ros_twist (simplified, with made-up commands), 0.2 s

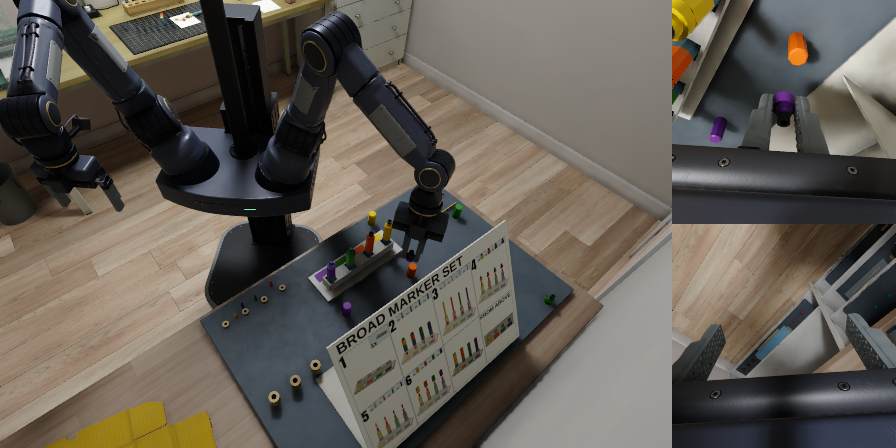R 390 -200 1078, 0 0 -100, 0 100 0, 110. L 376 504 964, 25 -6 -97, 27 96 1, 19. Base. Camera 905 366 1726, -62 -4 -78, -9 100 2

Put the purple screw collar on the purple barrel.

right_twist: {linear: {x: 0.000, y: 0.000, z: 0.000}, angular: {x: 0.00, y: 0.00, z: 0.00}}
right_gripper: {position: 0.110}
left_twist: {linear: {x: 0.049, y: -0.219, z: 0.064}, angular: {x: 0.00, y: 0.00, z: 0.00}}
left_gripper: {position: 0.016}
cmd_vel: {linear: {x: 0.000, y: 0.000}, angular: {z: 0.00}}
